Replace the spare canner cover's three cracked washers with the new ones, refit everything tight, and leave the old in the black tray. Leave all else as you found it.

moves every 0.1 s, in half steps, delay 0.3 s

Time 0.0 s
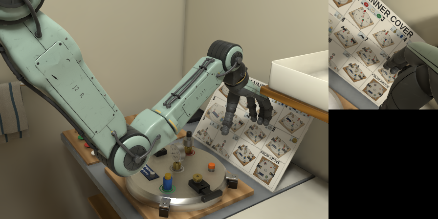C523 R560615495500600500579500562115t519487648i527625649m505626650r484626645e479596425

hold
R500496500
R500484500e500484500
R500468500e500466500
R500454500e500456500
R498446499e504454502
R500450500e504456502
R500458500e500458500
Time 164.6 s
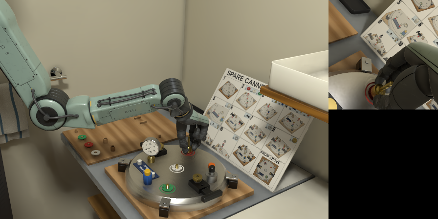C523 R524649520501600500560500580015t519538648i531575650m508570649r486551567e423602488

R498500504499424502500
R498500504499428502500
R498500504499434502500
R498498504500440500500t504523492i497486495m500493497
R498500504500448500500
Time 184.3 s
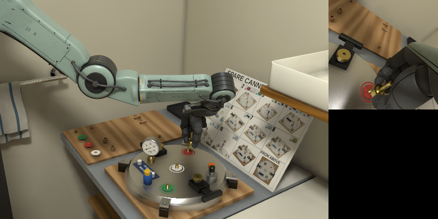C523 R527643519500600500470500595015t520537648i532574650m508570649r486552567e456579488

R520500479498568499500
R522502480500570500500
R522508480501568498500
R519518481499566497500
R517524484498560499500
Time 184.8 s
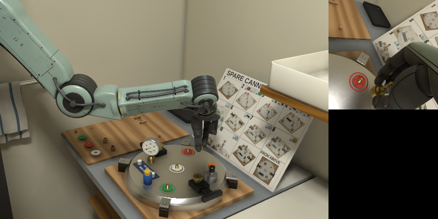C523 R533642514499600500535501594016t519537648i532574650m508570650r486552567e442591484

R513528489498546499500
R509526491498532499500
R506520494498518499500
R501512498498508499500
R500506500
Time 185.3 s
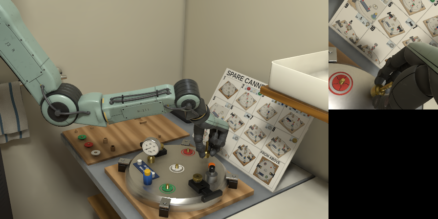C523 R538647509499600500580500560016t519537648i532574650m508570650r486552567e432598485

hold
hold
Rt502509498i498492498m500499500
Rt501503499i499497499
R500502500500498500500t500499500i500501500m500501500
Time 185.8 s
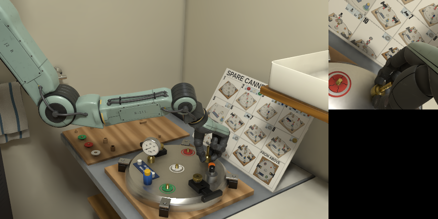C523 R539650508500600500585500552016t519537648i532574650m508570650r486552567e430599486

hold
R500498500i500501500m500502500
R500494500t500499500i500501500m500502500
R500486500t500497500i500503500m500504500
R498474499t500493500i500507499m500509500r500499504
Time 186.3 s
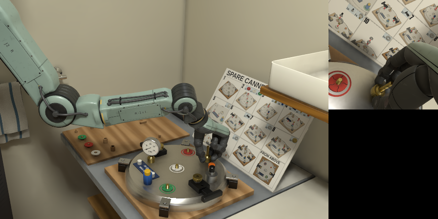C523 R539650508500600500585500553019t519535649i532575650m508570650r486552567e431599486

R497460501t500495500i499505500m500509500r500498506
R500452500t500498500i499503500r500499506
R497450496t500501500r500499507
R491454491r500499506
R482464479r500499505
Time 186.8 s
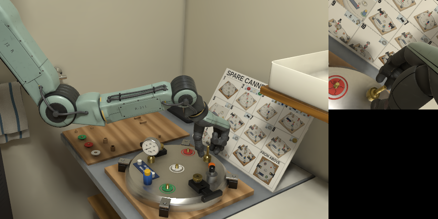C523 R539643508500600500585500553033t519529649i531582650m508580650r486550572e431599486

R471474469
R466486462
R466496462500502500500
R473502470
R483500482
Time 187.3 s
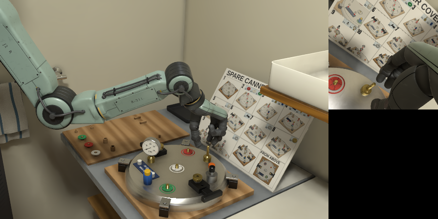C523 R534633503500600500585500553032t519530649i531582650m508582650r486549579e429600484

R491500491
hold
hold
hold
Rt500499500i500502500m500499500
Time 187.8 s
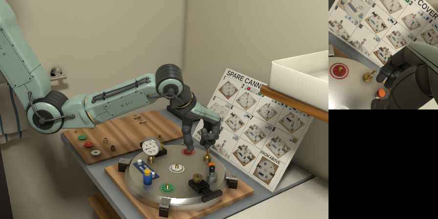C523 R529633497500600500585500552032t519530649i531582650m508582650r486549579e424602482

Rt500490502i499513503m500492496
Rt500475502i496528502m499478474
Rt500464500i494534499m500472452
Rt500468497i490528496m500484452
Rm501495470
hold
